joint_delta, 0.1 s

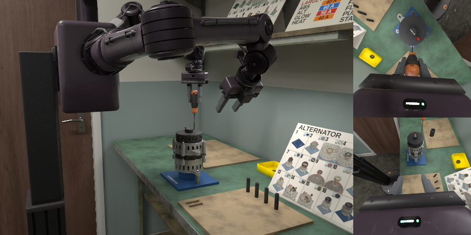R joints 125 82 -119 107 -71 46 34, 427 -276 366, 1 71 -71, 100 -1 0, 50. L joints 133 17 -134 96 -58 38 -157, 514 112 345, 0 0 -100, -64 77 0, 32. Torso joints 891. Base. Camera -93 -1052 494, 40 90 -17, 91 -41 0

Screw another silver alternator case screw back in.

R501501501502499500500500 L504504507500488503529491 B500500500
